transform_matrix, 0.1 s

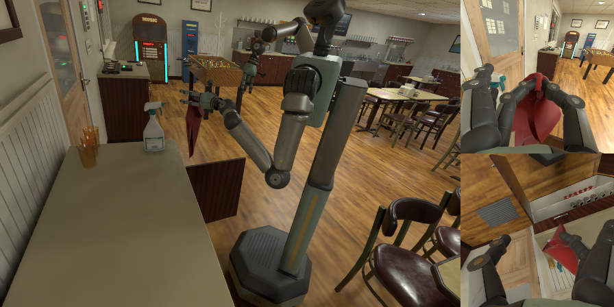R 423 -132 1230, 15 26 -95, -51 85 15, 83, tips 0 -56 145, 23 102 129, 0 45 147, -23 102 129. L 555 143 1232, 91 -41 -4, -41 -91 0, 1, tips 0 14 145, 23 -77 146, 0 -5 148, -23 -77 145. Camera -28 1111 1562, 31 -81 -49, -90 -41 11
right matrix: -0.848 -0.507 0.155 0.423 -0.461 0.849 0.260 -0.132 -0.263 0.149 -0.953 1.230; gripper: 0.083; thumb: 0.000 -0.056 0.145; index: 0.023 0.102 0.129; middle: 0.000 0.045 0.147; ring: -0.023 0.102 0.129
left matrix: 0.037 -0.413 0.910 0.555 -0.018 -0.911 -0.413 0.143 0.999 -0.002 -0.041 1.232; gripper: 0.001; thumb: 0.000 0.014 0.145; index: 0.023 -0.077 0.146; middle: 0.000 -0.005 0.148; ring: -0.023 -0.077 0.145

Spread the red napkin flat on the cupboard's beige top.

right matrix: -0.756 -0.631 0.176 0.425 -0.551 0.758 0.349 -0.097 -0.354 0.167 -0.920 1.203; gripper: 0.065; thumb: 0.000 -0.047 0.145; index: 0.023 0.102 0.130; middle: 0.000 0.033 0.147; ring: -0.023 0.102 0.130
left matrix: 0.012 -0.405 0.914 0.563 -0.010 -0.914 -0.405 0.162 1.000 -0.004 -0.015 1.261; gripper: 0.000; thumb: 0.000 -0.003 0.138; middle: 0.000 0.019 0.135
